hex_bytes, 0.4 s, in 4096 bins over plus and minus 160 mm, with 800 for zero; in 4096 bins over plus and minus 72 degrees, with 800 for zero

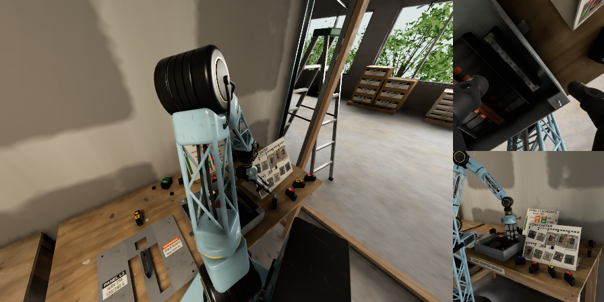R 116 668 593, 8 100 -2, 99 -8 -7, 103, tips 0 -64 176, 30 121 160, 0 62 178, -30 125 157. Base. Camera 835, 0 56 83, 100 0 0

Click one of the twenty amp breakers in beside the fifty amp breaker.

A12D2A8BB8127D1A8051B800800800800800800800800800800800800800800800
